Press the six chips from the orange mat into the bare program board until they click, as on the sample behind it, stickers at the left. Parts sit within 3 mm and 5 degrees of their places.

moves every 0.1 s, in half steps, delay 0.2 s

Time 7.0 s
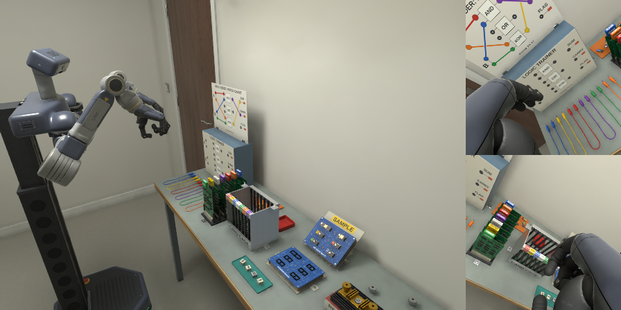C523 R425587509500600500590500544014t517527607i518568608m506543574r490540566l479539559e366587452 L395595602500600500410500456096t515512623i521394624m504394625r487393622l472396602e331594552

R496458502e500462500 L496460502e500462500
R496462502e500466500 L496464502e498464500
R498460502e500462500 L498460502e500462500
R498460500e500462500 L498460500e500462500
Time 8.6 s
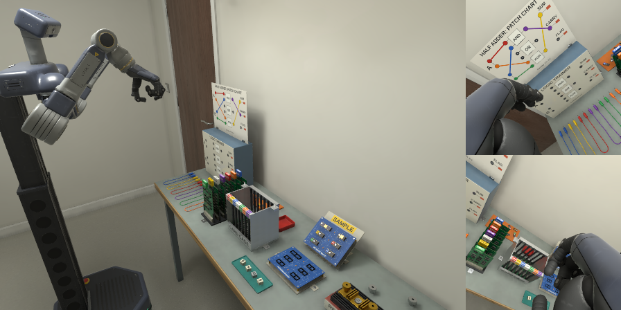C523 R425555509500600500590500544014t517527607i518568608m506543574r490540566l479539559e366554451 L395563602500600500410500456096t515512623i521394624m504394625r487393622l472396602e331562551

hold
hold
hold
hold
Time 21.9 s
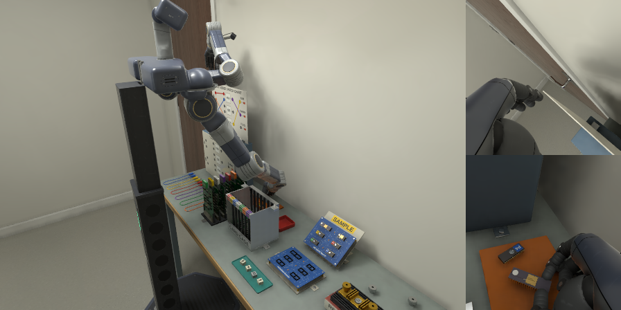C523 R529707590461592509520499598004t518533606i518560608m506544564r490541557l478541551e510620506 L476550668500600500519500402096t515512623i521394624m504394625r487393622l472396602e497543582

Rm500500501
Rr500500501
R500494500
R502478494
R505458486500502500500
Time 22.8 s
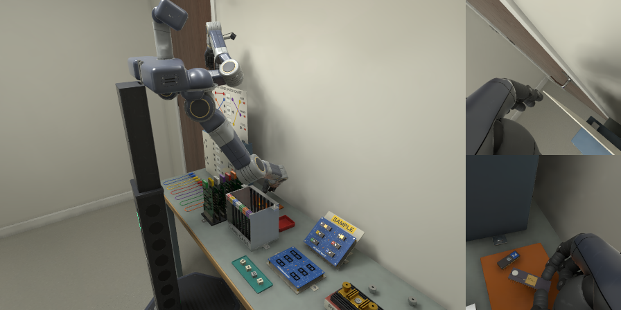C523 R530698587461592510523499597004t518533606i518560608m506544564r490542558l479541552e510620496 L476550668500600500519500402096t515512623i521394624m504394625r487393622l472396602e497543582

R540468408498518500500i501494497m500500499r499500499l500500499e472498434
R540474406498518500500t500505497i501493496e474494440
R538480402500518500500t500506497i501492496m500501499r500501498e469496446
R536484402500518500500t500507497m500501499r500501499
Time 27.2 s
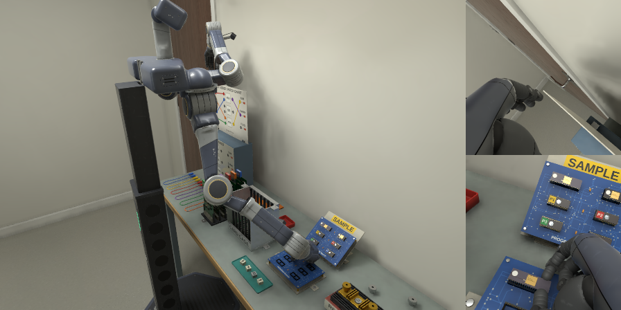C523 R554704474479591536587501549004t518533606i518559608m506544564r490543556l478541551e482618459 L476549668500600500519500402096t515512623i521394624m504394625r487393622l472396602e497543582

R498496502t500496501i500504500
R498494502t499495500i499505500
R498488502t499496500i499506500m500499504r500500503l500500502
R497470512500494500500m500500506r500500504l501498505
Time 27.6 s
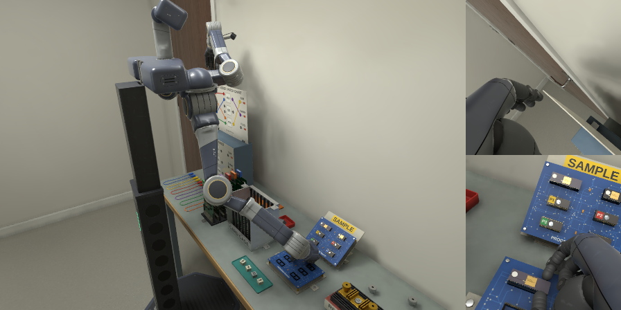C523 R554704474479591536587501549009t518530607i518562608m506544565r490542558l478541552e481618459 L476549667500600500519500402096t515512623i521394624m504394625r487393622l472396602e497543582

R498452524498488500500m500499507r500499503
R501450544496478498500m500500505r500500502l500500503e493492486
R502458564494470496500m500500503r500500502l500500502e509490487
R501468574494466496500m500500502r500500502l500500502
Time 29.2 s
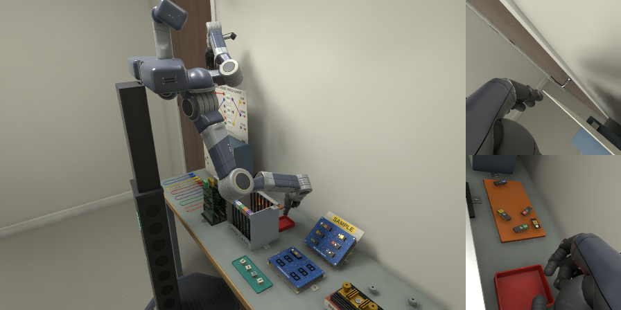C523 R549688532477597503517501599014t517526607i517568608m506543574r490540566l479539560e496616463 L476550668500600500519500402096t515512623i521394624m504394625r487393622l472396602e497543582

R469502586501466490500
R467502584503464490500
R465502584505464490500
R463504582505466490500
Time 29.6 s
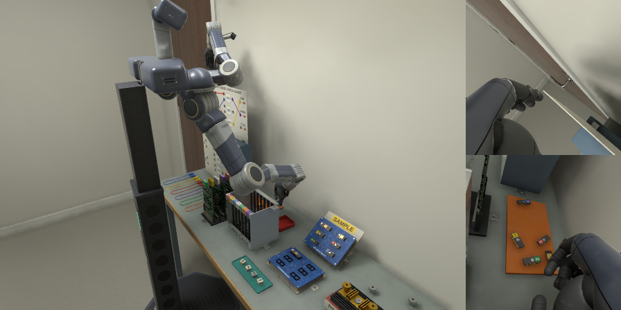C523 R543688551484599498490501599014t517526607i517568608m506543574r490540566l479539560e506615471 L476549668500600500519500402096t515512623i521394624m504394625r487393622l472396602e497543582

R463506582505466488500e537494556
R461508580505466488500e534492560
R459508578507466490500e526494568
R457510575507466490500e520496571
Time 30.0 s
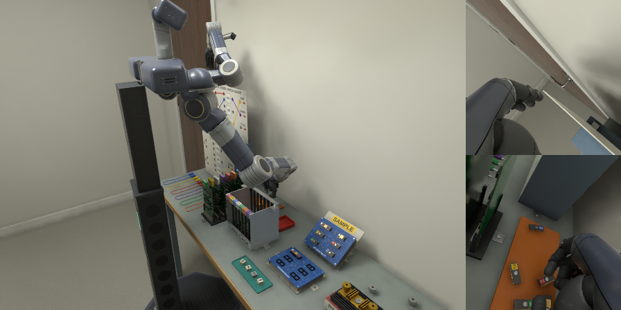C523 R535690569493600497463500593014t517526607i517568608m506543574r490540566l479539560e514615483 L476550668500600500519500402096t515512623i521394624m504394625r487393622l472396602e497543582

R455514573507466490500e513496575
R455518571509466491500e507496579
R456524569509466491500e499496580
R456530561509468491500e491498580
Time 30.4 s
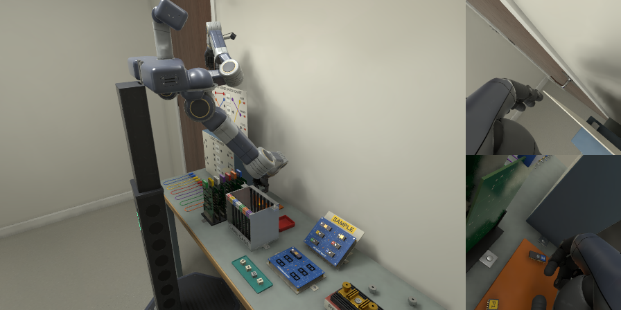C523 R526693586500600501440499580014t517526607i517568608m506543574r490540566l479539560e518614499 L476549668500600500519500402096t515512623i521394624m504394625r487393622l472396602e497543582

R461534552508472493500e483498575
R472538534506482494500e480500563
R483536517504490496500
R492520505
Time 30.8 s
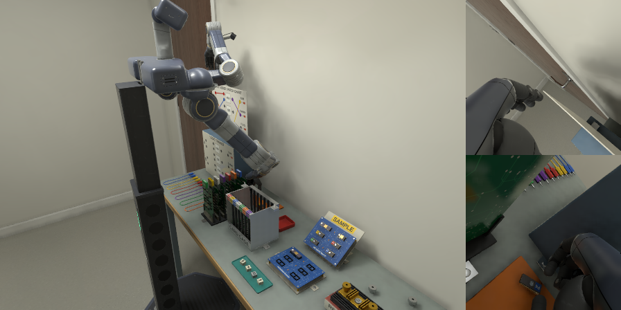C523 R519699599505600507424499565014t517526607i517568608m506543574r490540566l479539560e517613516 L476550668500600500519500402096t515512623i521394624m504394625r487393622l472396602e497543582

R498504500502498500500
hold
R498498498
hold
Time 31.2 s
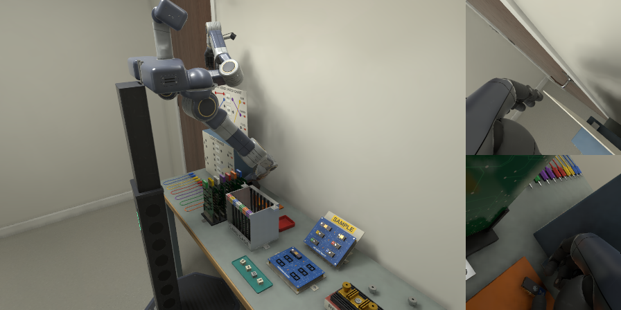C523 R517705601506599509421499561014t517526607i517568608m506543574r490540566l479539560e514613523 L476550668500600500519500402096t515512623i521394624m504394625r487393622l472396602e497543582

hold
R498498496
hold
hold
hold
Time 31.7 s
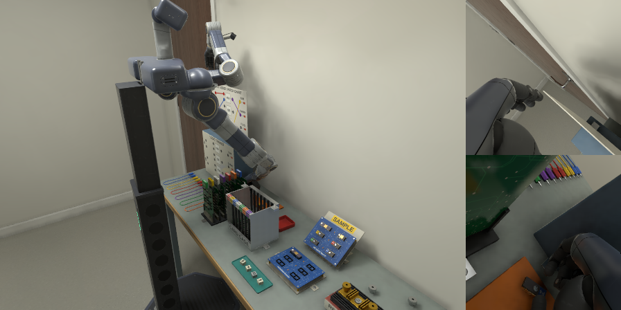C523 R517705601506599509421499561014t517526607i517568608m506543574r490540566l479539560e514613522 L476550668500600500519500402096t515512623i521394624m504394625r487393622l472396602e497543582

R498510498
R498520498500498500500
R498514500
R500506500
R500508498
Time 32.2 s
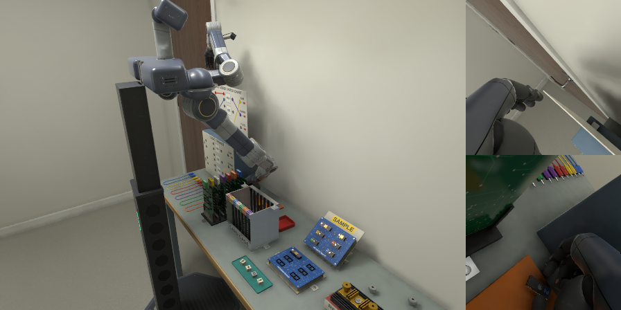C523 R517707601505599509421499561014t517526607i517568608m506543574r490540566l479539560e512613525 L476550668500600500519500402096t515512623i521394624m504394625r487393622l472396602e497543582

R498514498
R498510498
hold
hold
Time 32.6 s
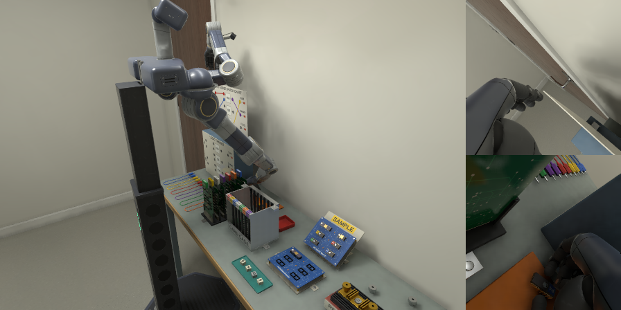C523 R517710601505599509420499561014t517526607i517567608m506543574r490540566l479539560e511613528 L476550668500600500519500402096t515512623i521394624m504394625r487393622l472396602e497543582

hold
Rt500504500i500496501
Rt500505500
Ri500495501
R498504496t500503500i501495500
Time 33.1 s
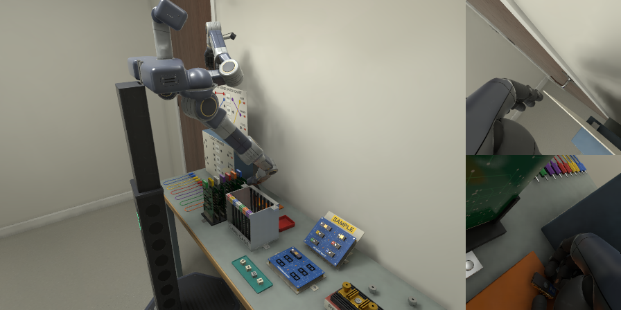C523 R517710601505599509420499561014t517526607i517567607m506543574r490540566l479539560e510613529 L476550668500600500519500402096t515512623i521394624m504394625r487393622l472396602e497543582

Ri501495500
Rt500502500i501495500
Rt500502500i500495500
Rt500503500
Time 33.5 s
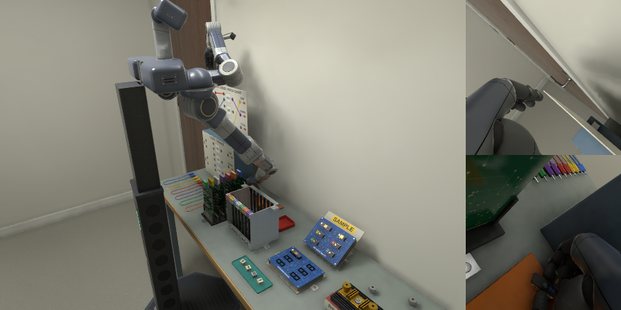C523 R517710602505599509420498560007t517531607i518563608m506543574r490540566l479539560e510613529 L475550668500600500519500402096t515512623i521394624m504394625r487393622l472396602e497543582

Rt500499500i500499500
Rt501502498i501497498m500500499r500501499l500501499
Rt501505497i501494497m500500497r500500497l500500497
Rt501506497i501493497l501500497
Rt500506498i501493498m500500497r500500497l501500497
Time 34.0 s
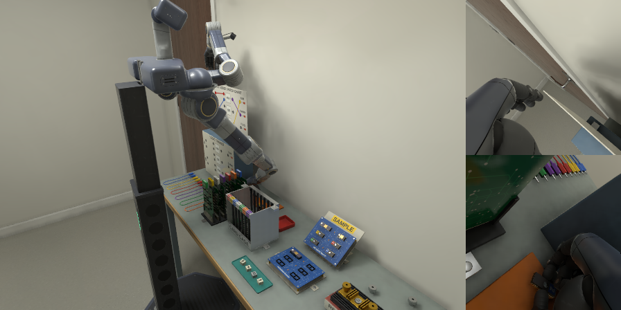C523 R517710602505599509420499561004t518532606i518561607m506543574r490540566l479539559e510613529 L475550668500600500519500402096t515512623i521394624m504394625r487393622l472396602e497543582

Rm500500497r500500497l501501497
Rm500500497r500500497
Rt500507497i501492497m500500497r500500497l500500498
Rm500500497r500500497l500500498
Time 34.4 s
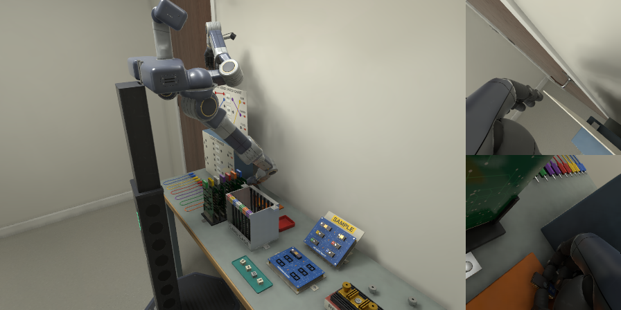C523 R517710602505599509420499561004t518533606i518560607m506543570r490540562l479540555e510613529 L475550668500600500519500402096t515512623i521394624m504394625r487393622l472396602e497543582

hold
Rm500500497r499501498l500501498
R500496494
R500490494
R498482498m500501498r500501499l500501499
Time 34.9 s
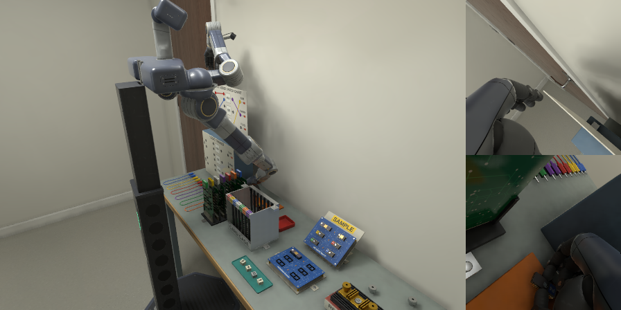C523 R517710601505599509420499560004t518533606i518560607m506543565r490540558l479540553e510613529 L475550668500600500519500402096t515512623i521394624m504394625r487393622l472396602e497543582

R498478498
R498484496
R496494498m500501499r500501499l500501499
hold
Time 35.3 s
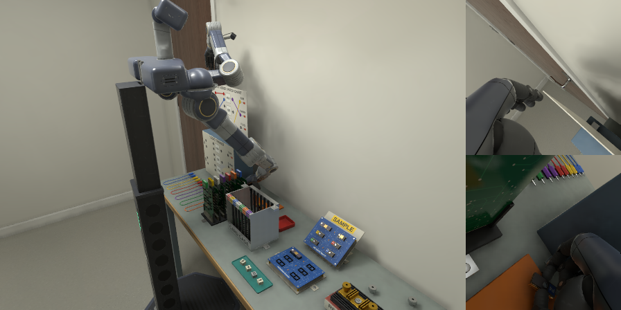C523 R517707601506599509420499561004t518533606i518560608m506544563r490541557l478541552e512613525 L476550668500600500519500402096t515512623i521394624m504394625r487393622l472396602e497543582

hold
hold
hold
R504476494500504500500
R513454491500508500500
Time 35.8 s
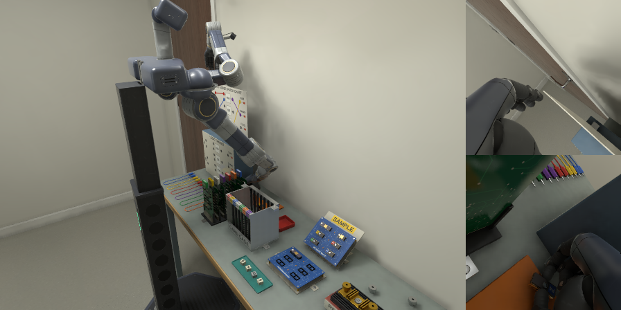C523 R517706601506599509420499561004t518533606i518560608m506545562r490542556l478542551e513613525 L476550668500600500519500402096t515512623i521394624m504394625r487393622l472396602e497543582

R523448483498518500500e527494446
R534450476498528500500e526494438
R538458470498534502500e516498437
R538466468498538502500e508500440
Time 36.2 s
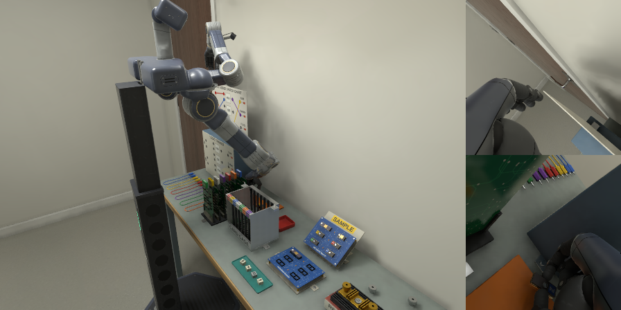C523 R520699599506599508425500566004t518533606i518560608m506545562r490542556l478542551e517613516 L476550668500600500519500402096t515512623i521394624m504394625r487393622l472396602e497543582

R536474468498538500500e504500444
R534478468498536500500
R532482468498536500500
R530484468498538500500
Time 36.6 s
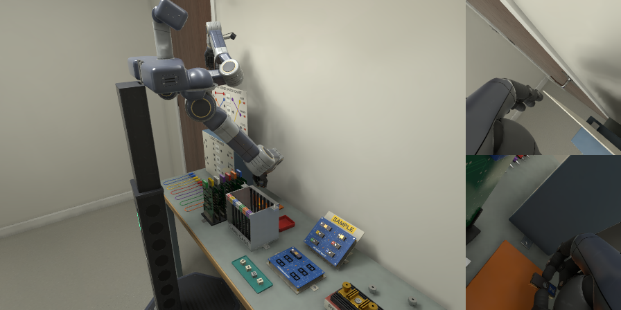C523 R529691593508600505446500584004t518533606i518560608m506545562r490542556l478542551e519613502 L476549668500600500519500402096t515512623i521394624m504394625r487393622l472396602e497543582

R528486468498538500500
R528488468498538498500
R526490468498538498500
R524490467498536500500e486504469
